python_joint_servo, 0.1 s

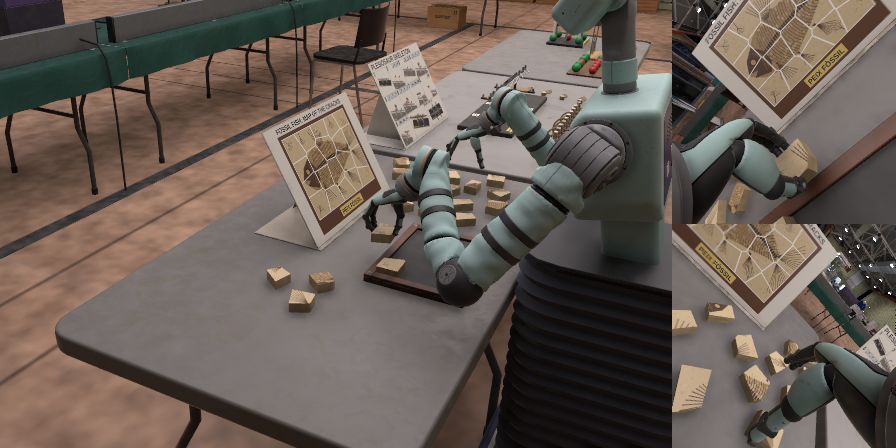R joints 20 26 9 133 68 -130 66, 451 -300 106, 0 0 -100, 100 -9 0, 81, tips 13 -10 103, 18 89 104, 3 90 105. L joints 38 28 -30 121 54 -125 95, 495 130 74, 1 -1 -100, -100 -8 -1, 36, tips 13 -14 104, 18 -62 105, 3 -63 105. Torso joints 182. Base. Camera -55 1443 771, 41 -80 -44, -88 -47 2
right.servo_j([0.342, 0.449, 0.158, 2.319, 1.189, -2.277, 1.144])
right.gripper.move(0.081)
right.move_thumb(0.013, -0.010, 0.103)
right.move_index(0.018, 0.089, 0.104)
right.move_middle(0.003, 0.090, 0.105)
left.servo_j([0.670, 0.485, -0.524, 2.106, 0.949, -2.181, 1.658])
left.gripper.move(0.036)
left.move_thumb(0.013, -0.014, 0.104)
left.move_index(0.018, -0.062, 0.105)
left.move_middle(0.003, -0.063, 0.105)
torso.move(0.182)
base.move(0.000, 0.000, 0.000)

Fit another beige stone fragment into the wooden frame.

right.servo_j([0.342, 0.448, 0.157, 2.318, 1.187, -2.276, 1.143])
left.servo_j([0.571, 0.550, -0.514, 2.238, 0.976, -2.185, 1.645])
left.gripper.move(0.021)
left.move_thumb(0.014, -0.033, 0.100)
left.move_index(0.017, -0.051, 0.102)
left.move_middle(0.003, -0.056, 0.103)
